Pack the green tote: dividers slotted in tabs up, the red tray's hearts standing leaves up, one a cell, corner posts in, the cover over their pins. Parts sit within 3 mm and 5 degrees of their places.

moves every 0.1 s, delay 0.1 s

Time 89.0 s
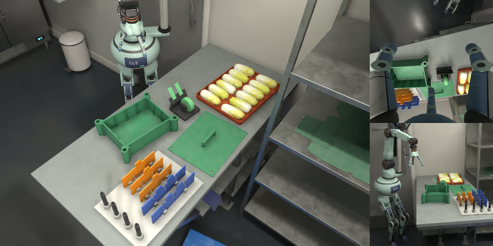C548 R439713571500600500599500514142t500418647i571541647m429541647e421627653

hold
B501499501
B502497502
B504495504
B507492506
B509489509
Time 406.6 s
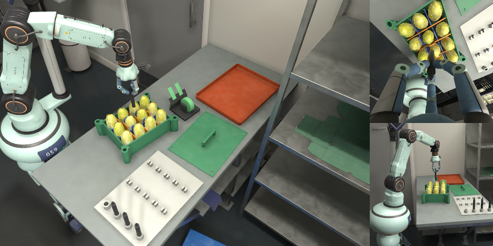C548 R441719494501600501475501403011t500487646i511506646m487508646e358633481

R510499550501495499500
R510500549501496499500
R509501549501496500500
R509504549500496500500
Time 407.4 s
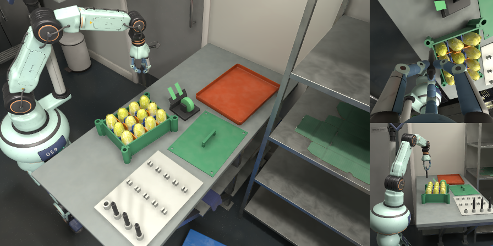C548 R449721536501600500487500401011t500487646i511506646m487508646e372642498

R502523509500500500500
R500516502
R499508500500500500500
R500503500
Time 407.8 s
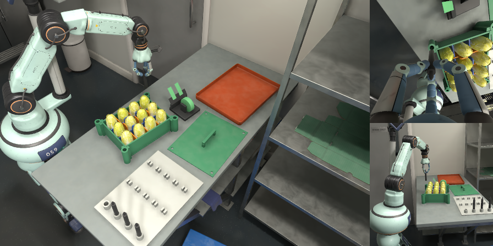C548 R450731542500600500487500401011t500487646i511506646m487508646e376645502

hold
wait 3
R500501499
R500504499
R501507499501500500500
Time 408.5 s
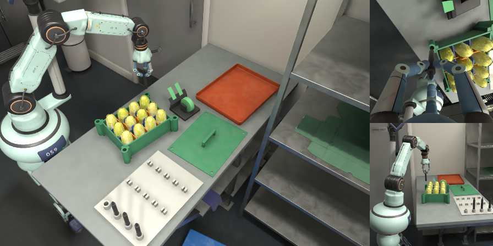C548 R450731541500600500487500401011t500487646i511506646m487508646e376646502

R501510498
R501513498501500501500i481492489m518488488
R500514500
R500514500
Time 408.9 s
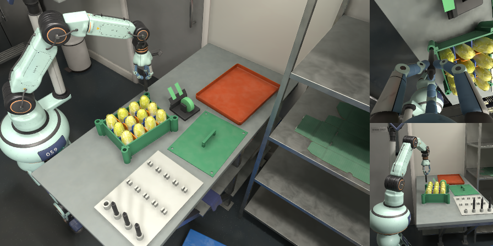C548 R450735541499600501487501401011t500487646i511506646m487508646e378646502

R500512500
R500508499
R500506500
R500504500
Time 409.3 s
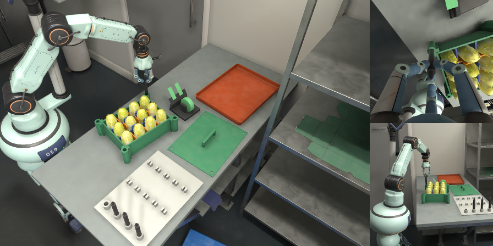C548 R450741541499600501487501401011t500487646i511507646m487507646e379648502

R500503500
hold
hold
hold
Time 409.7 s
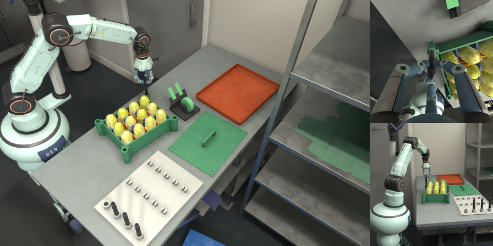C548 R450742541499600501487501401011t500487646i511507646m487507646e379648502

R500503500
R500508500
R500513500
R500516500
R500516500
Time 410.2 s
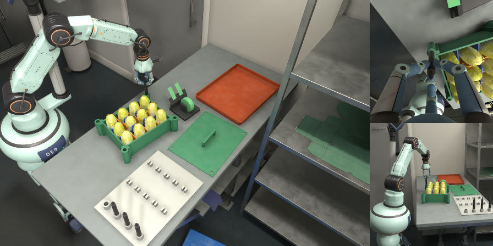C548 R450745541499600501487501401011t500487646i511507646m487507646e380649503

R500513500
R500509500
R500505500
R500502500
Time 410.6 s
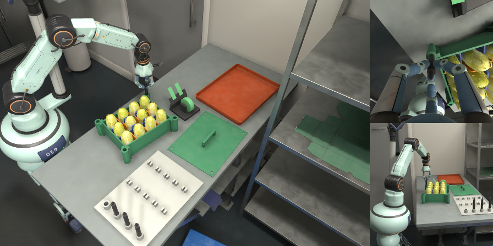C548 R450751541499600501487501401011t500487646i511507646m487507646e382650503

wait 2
Rt500511494i486493492m515491491
Rt500504498i495498498m505497498
Rt500499500i501501500m499500500
Rt500497500i502502500m497501500
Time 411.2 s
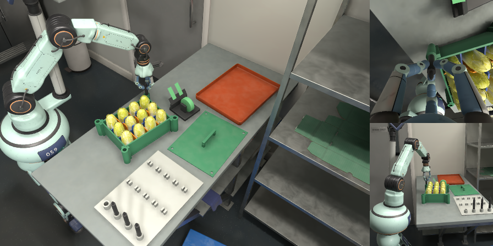C548 R450751541499600501487501401012t500487646i512507646m487508646e382651503

Rt500495500i504502500m496502500
Rt500494500i506503500m495503500
Ri505502500m497502500
Rm499501500
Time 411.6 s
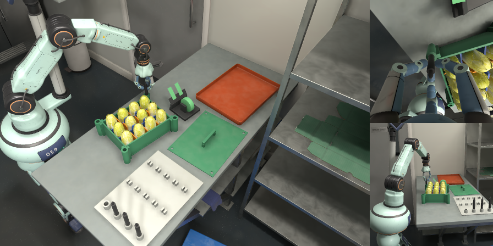C548 R450751541499600501487501401022t500482646i515509647m482510646e382651503

hold
R500495500
R500488499
R500478497
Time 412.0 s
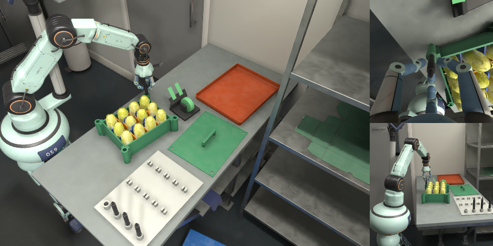C548 R450751541499600501487501401026t500479646i518510647m481511646e382650503

R499471492500501500500t500497500i502502500m498501500
R498470479500502500500
R496475467500503500500
R495483458500504500500
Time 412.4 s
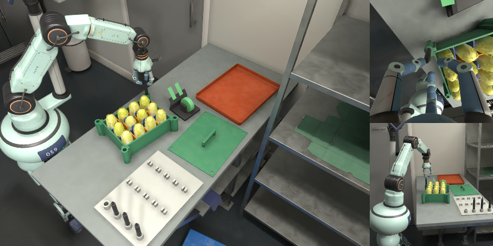C548 R450739536499600501485501401030t500477646i520511646m480511646e377646499

R495488452500505500500
R495491449499505500500
R495494448499505500500
R494496449499504501500
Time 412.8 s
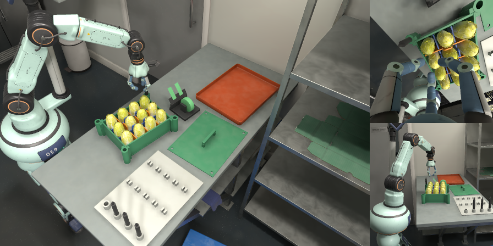C548 R448733516500600502479502402032t500476646i520512647m479512646e371640490

R494496448499504501500
R495496448499505500500
R494498446499505500500
R494498447499505500500
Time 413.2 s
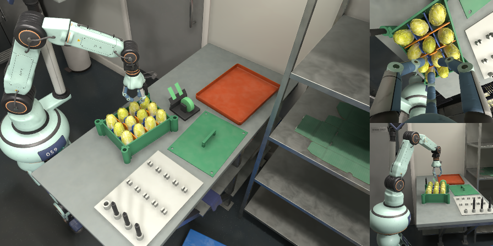C548 R446732494500600501472501404032t500476646i520512647m479512646e366637481

R494499446499505500500
R495499447499505500500
R495500446499505500500
R495500447499504500500
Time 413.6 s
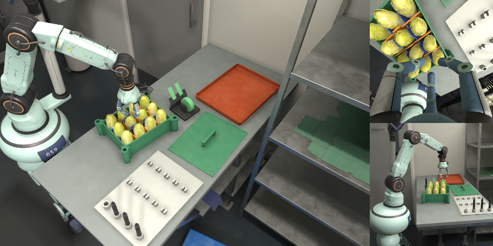C548 R443731471500600501465501406032t500476646i520512647m479512646e363636474

R495501447499504500500
R494502448499505500500
R494502447499505500500
R494502447499505500500
